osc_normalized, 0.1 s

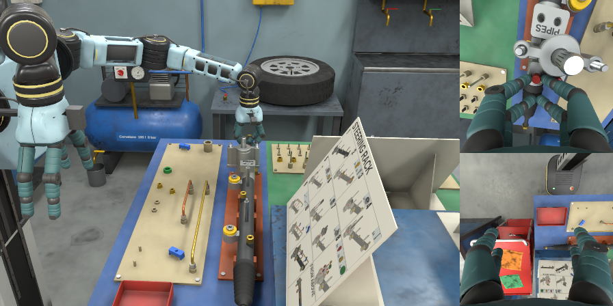R 308 -361 411, 0 0 -100, 0 100 0, 112, tips 19 -66 131, 19 66 131, -19 66 131, -19 -66 131. L 576 367 116, 0 0 -100, -98 -18 0, 13, tips 18 15 132, 19 -14 132, -19 -8 129, -19 8 129. Base. Camera 594 -893 757, -5 88 -47, 100 6 0

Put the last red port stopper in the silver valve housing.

[0.000, 0.000, 0.000, 0.000, 0.000, 0.000, -1.00, 0.000, 0.000, 0.000, 0.000, 0.000, 0.000, 0.000, 0.000, 0.000, 0.000, 0.000, 0.000, 0.000, 0.000, 0.015, 0.000, 0.000, 0.000, 0.60, 0.000, 0.000, 0.000, 0.000, -0.006, 0.000, 0.000, -0.020, 0.006, 0.000, 0.019, 0.006, 0.000, 0.000, 0.000]
